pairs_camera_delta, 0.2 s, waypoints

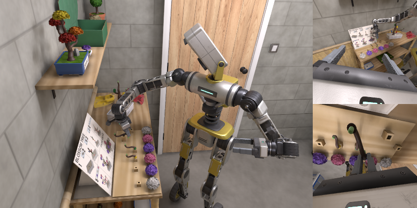R -180 189 1406, 20 77 61, -47 -46 75, 14. L 352 182 981, -93 -2 35, 35 -18 92, 110. Base. Camera 1034, 3 -86 -51

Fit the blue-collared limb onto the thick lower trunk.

R: position x=-18 y=-34 z=+40 rotation rx=+0.2 ry=-5.6 rz=-3.3 grip=-13
